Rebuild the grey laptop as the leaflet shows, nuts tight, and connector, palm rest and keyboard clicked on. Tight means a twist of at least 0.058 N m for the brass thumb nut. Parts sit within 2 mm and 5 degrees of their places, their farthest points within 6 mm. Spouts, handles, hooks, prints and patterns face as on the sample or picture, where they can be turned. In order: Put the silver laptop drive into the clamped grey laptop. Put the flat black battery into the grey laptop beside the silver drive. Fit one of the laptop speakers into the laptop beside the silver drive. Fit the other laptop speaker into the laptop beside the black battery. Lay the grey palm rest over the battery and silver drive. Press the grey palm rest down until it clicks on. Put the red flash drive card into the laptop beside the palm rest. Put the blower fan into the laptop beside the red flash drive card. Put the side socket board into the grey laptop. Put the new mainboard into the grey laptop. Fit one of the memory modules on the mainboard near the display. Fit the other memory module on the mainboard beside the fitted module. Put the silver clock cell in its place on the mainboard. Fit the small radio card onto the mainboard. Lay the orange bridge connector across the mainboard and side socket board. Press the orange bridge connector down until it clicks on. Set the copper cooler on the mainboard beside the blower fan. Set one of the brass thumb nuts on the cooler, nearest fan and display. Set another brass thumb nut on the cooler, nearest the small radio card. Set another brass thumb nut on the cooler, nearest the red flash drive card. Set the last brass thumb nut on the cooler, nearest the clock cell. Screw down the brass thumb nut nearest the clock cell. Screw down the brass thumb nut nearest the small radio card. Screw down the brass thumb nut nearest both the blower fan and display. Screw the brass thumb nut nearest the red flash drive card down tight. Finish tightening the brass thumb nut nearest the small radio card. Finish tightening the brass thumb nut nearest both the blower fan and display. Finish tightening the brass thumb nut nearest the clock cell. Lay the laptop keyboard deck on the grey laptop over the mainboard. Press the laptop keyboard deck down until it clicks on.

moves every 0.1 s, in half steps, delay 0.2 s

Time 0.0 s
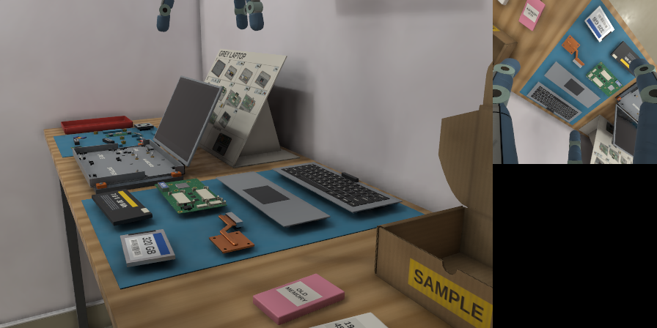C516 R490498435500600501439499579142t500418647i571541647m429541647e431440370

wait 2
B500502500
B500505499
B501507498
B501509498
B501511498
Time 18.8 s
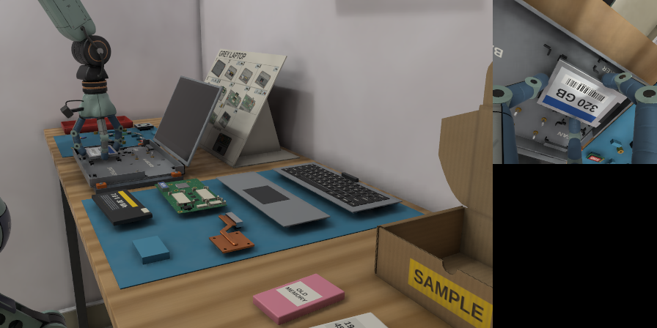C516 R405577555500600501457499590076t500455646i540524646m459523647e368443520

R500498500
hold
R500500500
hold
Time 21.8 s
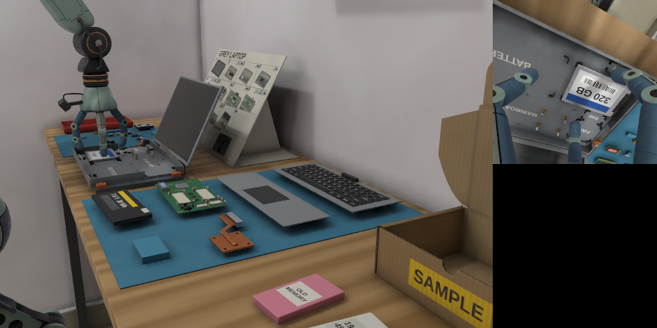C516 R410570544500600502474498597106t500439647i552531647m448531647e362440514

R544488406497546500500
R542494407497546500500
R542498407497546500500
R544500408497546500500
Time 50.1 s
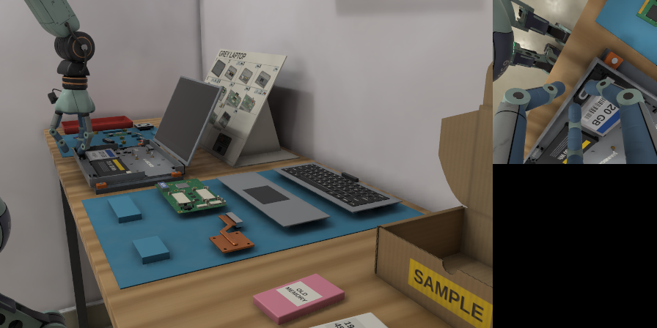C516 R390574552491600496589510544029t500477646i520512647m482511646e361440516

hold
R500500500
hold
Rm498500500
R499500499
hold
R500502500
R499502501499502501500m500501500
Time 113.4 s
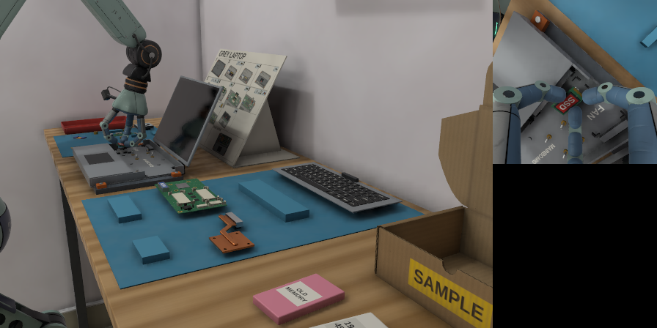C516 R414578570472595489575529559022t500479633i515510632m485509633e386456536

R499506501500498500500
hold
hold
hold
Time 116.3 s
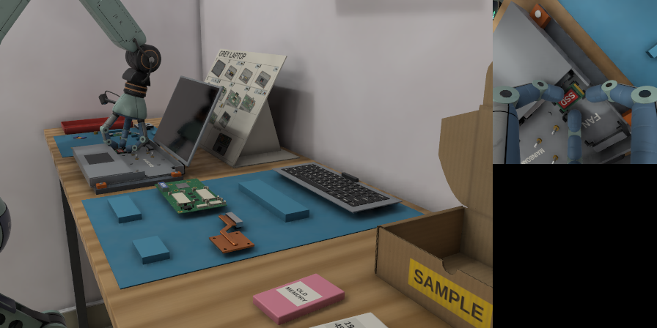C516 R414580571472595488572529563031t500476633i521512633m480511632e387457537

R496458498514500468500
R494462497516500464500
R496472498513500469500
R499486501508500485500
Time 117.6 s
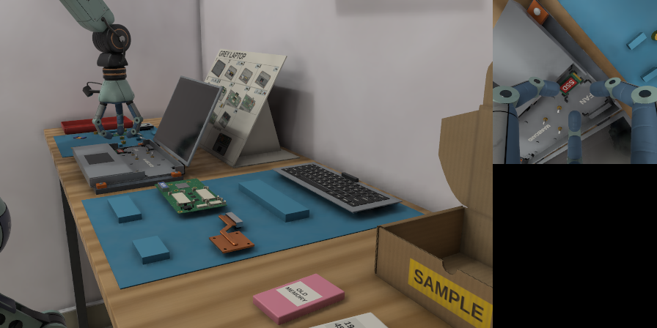C516 R414570571500600500576500564071t500456646i537522646m463521646e372445526

hold
Rt500495499
hold
Rm499500500
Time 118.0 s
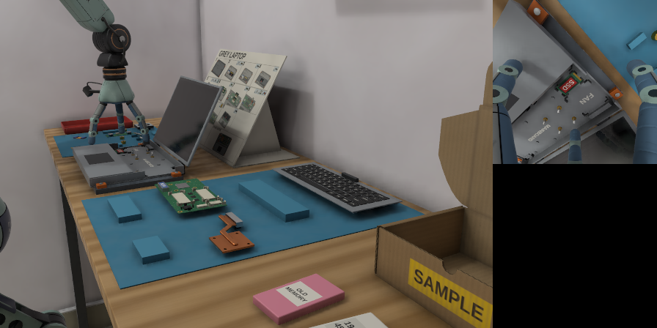C516 R414570571500600500576500564142t500419647i570540647m430541647e372445526

R500500503t500510500i492495500m508495500
R500498508500502500500t500512500i490494500m511493500
R500496521t500511500i491495500m510494500
R500494538499504499500t500507499i491495499m509495499
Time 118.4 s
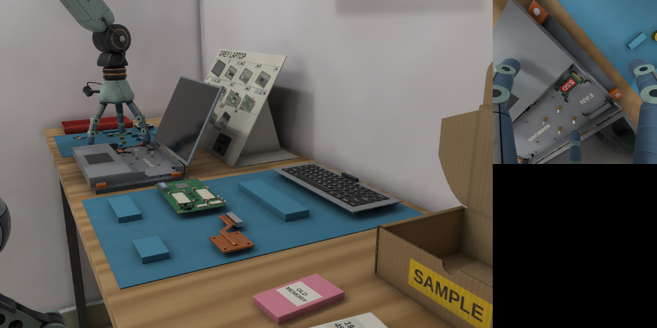C516 R414570572500600500577500564136t500424647i565538647m434538647e372446526

R498492554499506501500t500506500i491495500m510494500
R497490565499506501500t500505500i491495500m510494500
R500490571500506500500t500506500i490494500m511494500
R498492572500506500500t500507500i491494500m510494500
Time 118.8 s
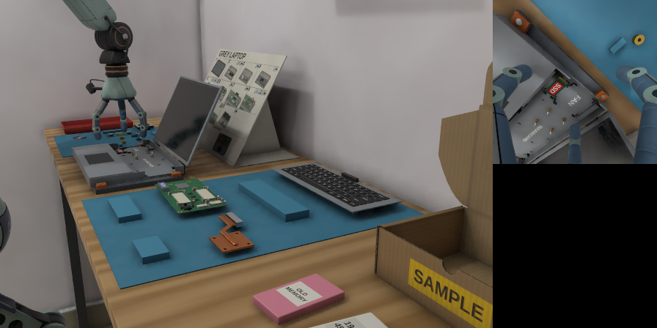C516 R414569581499600499579501561110t500435647i554531647m447531647e374448532

R497492573500508500500t500508500i490494500m509495500
R498492575501508501500t500509500i496498500m504497500
R500496574501506501500t500509500i496498500m503498500
R498498572500506500500t500509500
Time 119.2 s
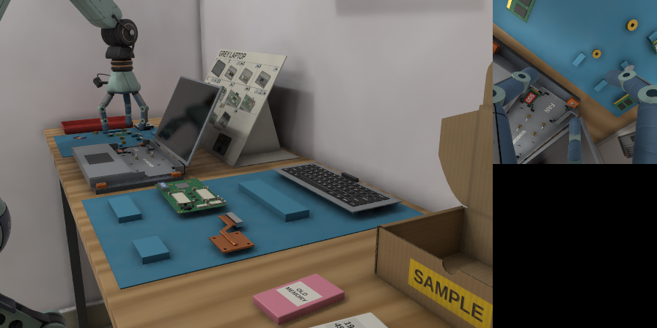C516 R413567597499600499582501557087t500443647i543524647m458524647e376452540

R498500575500508500500t500499500i495497500m505498500
R498502572500508500500t500502500i499499500m501500500
R497502573501506501500t500504499i496498499m504498499
R498504575501506501500t500502500i501501500m498501500
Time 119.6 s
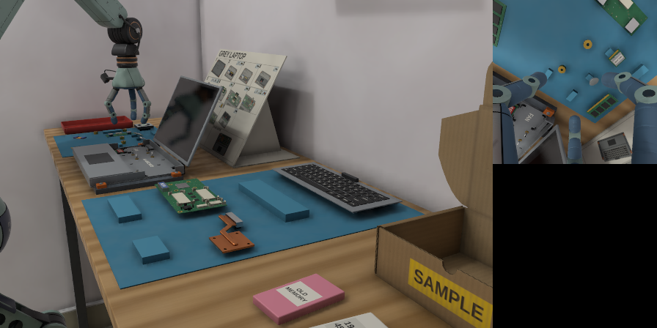C516 R413566613498600498585502553077t500450647i539522647m462522647e378459550

R498508575500506500500t500502500i501501500m498501500
R500512571500508500500
R500512571500508500500
R500514571500506500500
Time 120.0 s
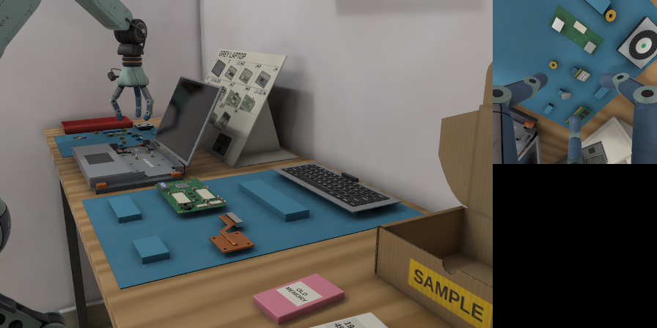C516 R412568630497600498587503548075t500453647i539523647m461523646e380468561

R497516568503506500500
R498516557503506500500
R500514541
R499510525500502500500
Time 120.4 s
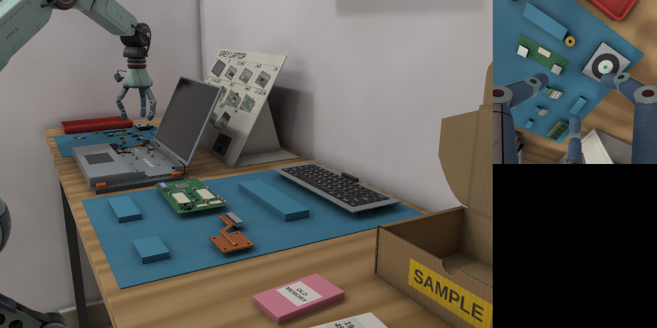C516 R412571645497600498590504544075t500454647i539523647m461523646e380480571

R499508514
hold
hold
hold
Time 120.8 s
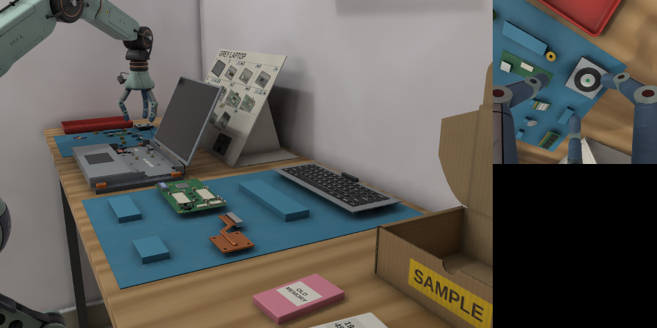C516 R412573650497600498591504542075t500454647i539523647m461523646e380484574

R494504503
R490508507
R485514511
R483518511
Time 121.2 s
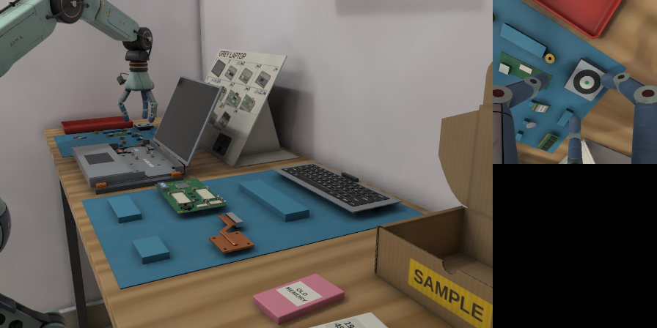C516 R411574650497600498590504542075t500454647i539523647m461523646e380484575

R485520508
R491520505
R496516504
R499510501
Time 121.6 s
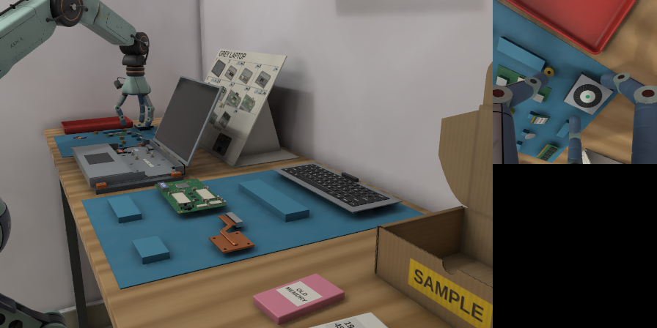C516 R408578652497600498591504542075t500454647i539523647m461523646e379486577

hold
hold
R500500500
hold
Rt500505500i496497500m504497500
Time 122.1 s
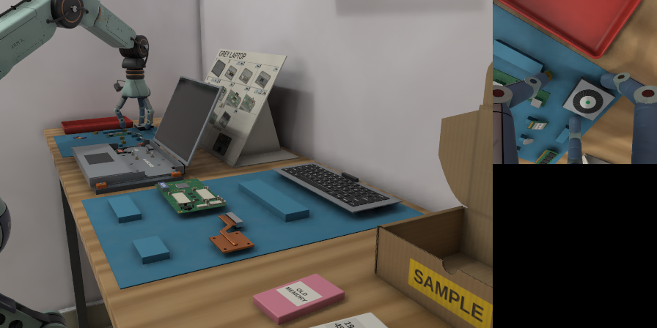C516 R407579652497600498591504542075t500454647i539523647m461523646e379487577

hold
Rt500505500i496497500m504497500
Rt500505500i495498500m504498500
Rt500505500i495498500m504498500
Rt500505500i495498500m504498500
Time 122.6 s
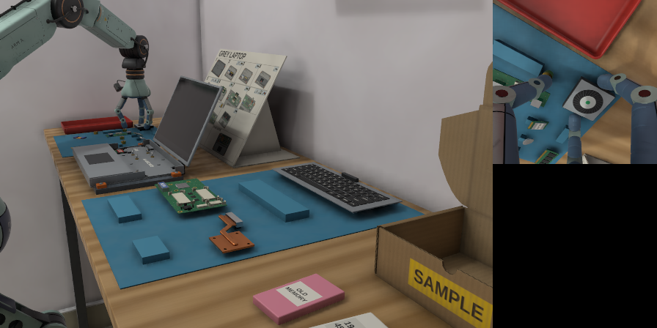C516 R407579652497600498591504542064t500460647i535520647m465520647e379487577

Rt500505500i499500500m500501500
Rt500505500m500501500
Rt500505500
Rt500505500
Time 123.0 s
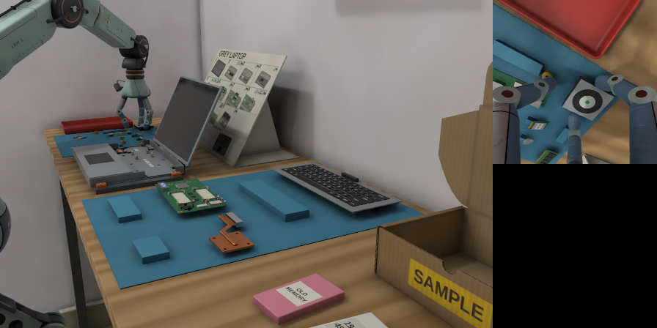C516 R407579652497600498591504542059t500466647i533519647m465520647e379487577

Rt500505500
Rt500505500
Rt500505500
Rt500505500
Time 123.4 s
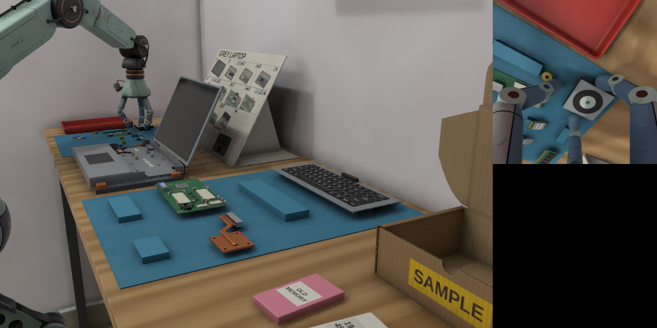C516 R407579652497600498591504542055t500473647i534519647m465520647e379487577

Rt500505500
Rt500505500
Rt500505500
Rt500505500
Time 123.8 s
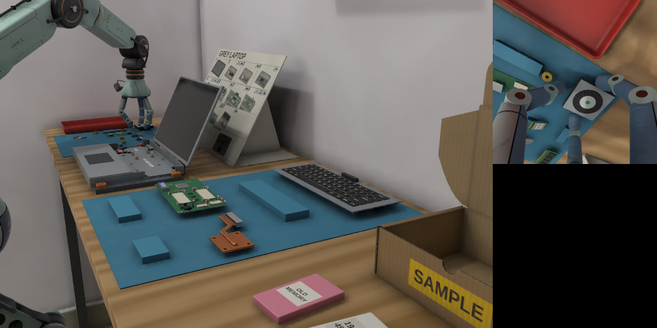C516 R407579652497600498591504542051t500479647i534519647m465520647e379487577

Rt500505500
Rt500505500
Rt500505500
Rt500505500
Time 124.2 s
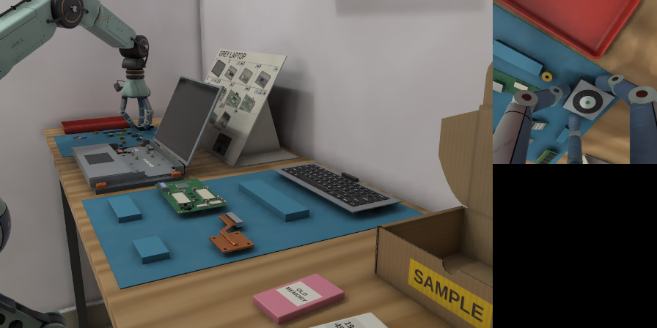C516 R407579652497600498591504542046t500485647i534519647m465520647e379487577

Rt500506500
Rt500503498i495497498m505497499
Rt500505496i490494497m510494497
Rt500506495i486492496m514492496
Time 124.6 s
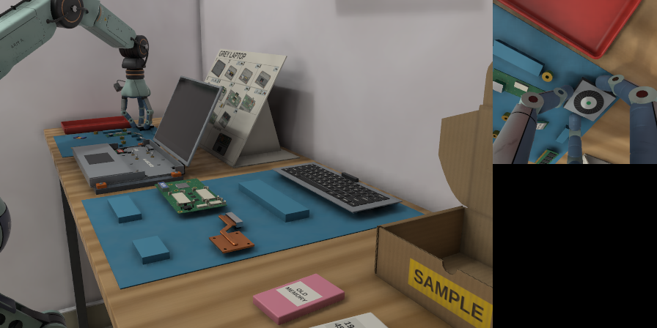C516 R407579652497600498591504542043t500490647i533519647m465520647e379487577

Ri488494497
Rm512494497
Rt500505498i488495497
R500496500m512495497
R500492500
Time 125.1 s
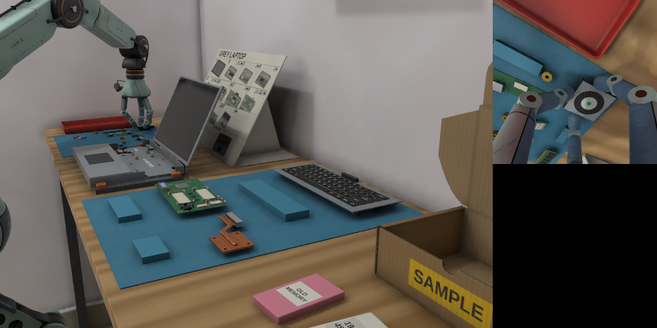C516 R407579652497600498591504542040t500491645i532518646m466519646e379487577

R500486500
R500484500
R500486500
R500490500
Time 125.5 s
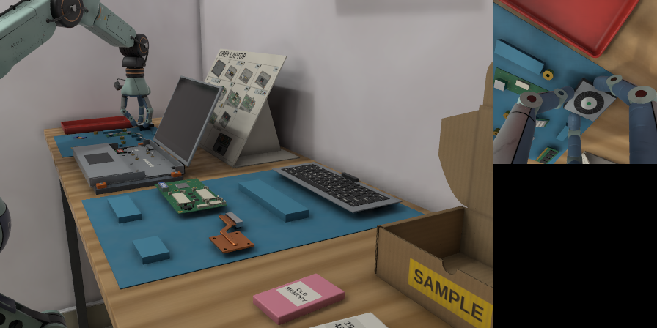C516 R407577652497600498591504542040t500490645i532518646m466519646e379486576

hold
Ri487496497m513496497
hold
hold
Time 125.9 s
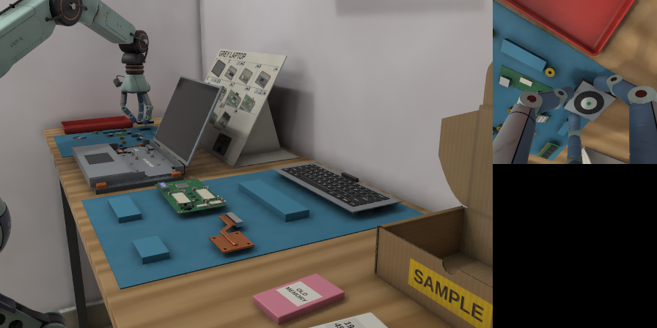C516 R407575652497600498591504542040t500490645i532518646m466519646e379485576

R500496489
R502490476
R506480456
R508476438501500499500
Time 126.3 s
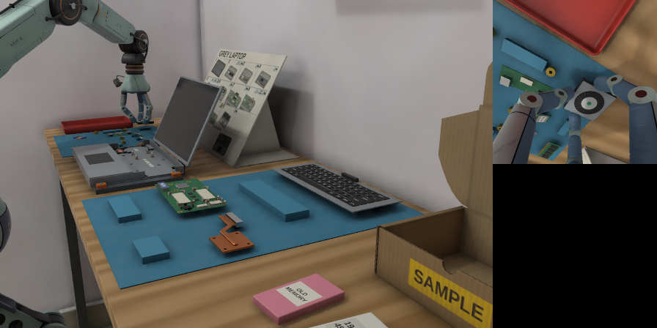C516 R408575651497600498591504542040t500491645i532518646m467519646e379483574

R511470420
R513468407
R513470401500500500500
R513478401
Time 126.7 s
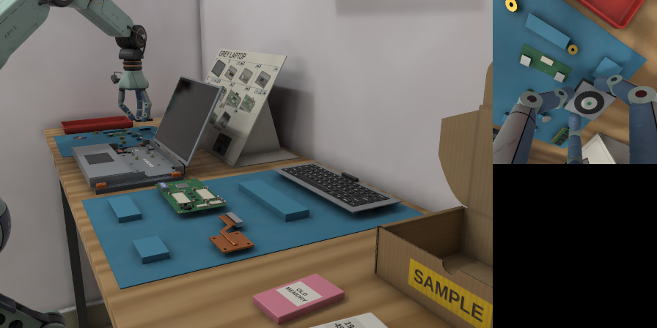C516 R410569636498600500591502542040t500491645i532518646m467519646e379468562

R514488400500500500500
R513494399
R513500399500500500500t500504498i486497497m514495497
R514506397
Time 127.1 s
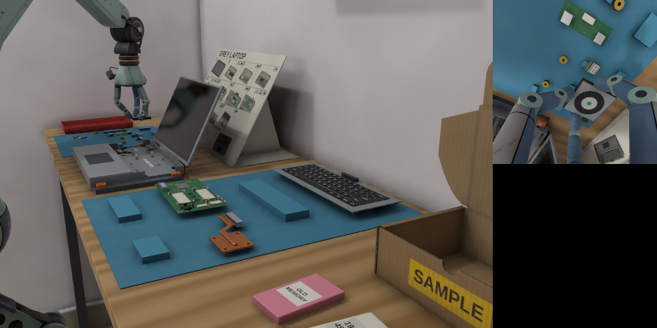C516 R413565614498600501591502542040t500491645i532518646m467519646e377456547

R513512399500500500500
R513516401
R513522404
R512524413500500500500m514496497
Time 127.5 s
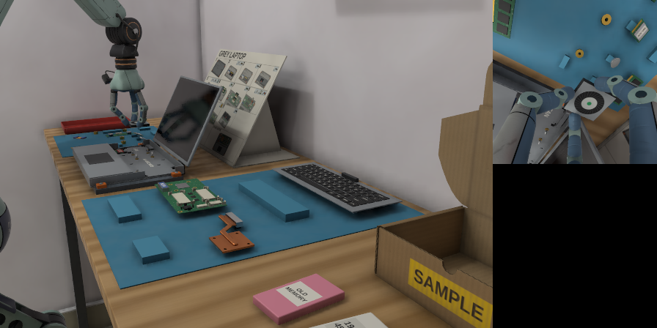C516 R415567592498600502591501542040t500491645i531519646m466519646e375450534

R509524427t500503499
R507522445
R504516469
R502510485
